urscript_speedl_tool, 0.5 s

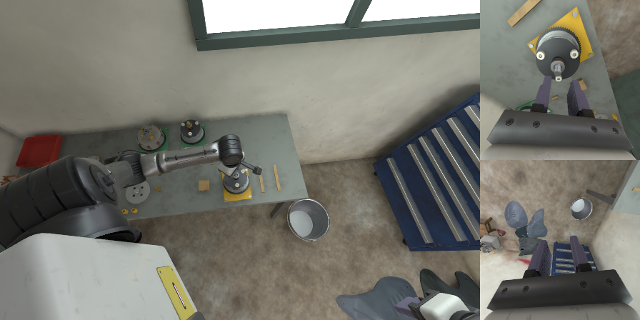R 329 470 -108, 0 100 1, -44 -1 90, 35. L -31 747 303, 0 100 0, -57 0 -82, 30. Base. Head 54 65. Camera 899, 0 91 42, 100 0 0

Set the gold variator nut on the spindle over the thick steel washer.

speedl(in_tool([0.000, 0.000, 0.000, 0.00, 0.00, 0.00]), a=5) # right
rq_move(160) # right
speedl(in_tool([-0.182, 0.090, -0.028, -0.03, -0.06, -0.53]), a=5) # left
rq_move(173) # left
set_base([0.000, 0.000, 0.000])
set_head([0.00, 0.00])
